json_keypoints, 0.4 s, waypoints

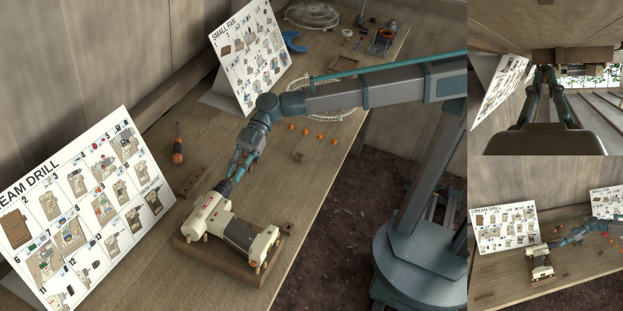R 571 -632 74, 91 -1 -42, 1 100 0, 11. Base. Camera 1345 -275 920, -67 -31 -67, -46 89 5
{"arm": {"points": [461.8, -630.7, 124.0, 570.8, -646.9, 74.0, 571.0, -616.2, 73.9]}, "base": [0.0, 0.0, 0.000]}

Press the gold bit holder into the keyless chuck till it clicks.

{"arm": {"points": [463.3, -630.2, 123.9, 572.2, -654.1, 74.0, 572.7, -608.3, 74.0]}, "base": [0.1, 0.0, 0.000]}
